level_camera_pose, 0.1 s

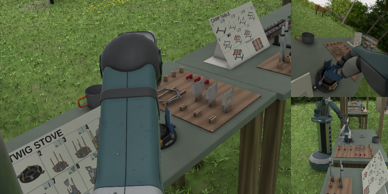R -51 552 973, -23 96 16, 35 -7 93, 0, tips 15 40 124, 21 52 125, 4 54 124. Base. Camera 737, -5 49 87, 100 10 0
R487638493477596516535493593000t500500500i500500500m500500500 B500500500

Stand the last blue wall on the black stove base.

R487638493477596516536493593000t500509497i500495498m500497499
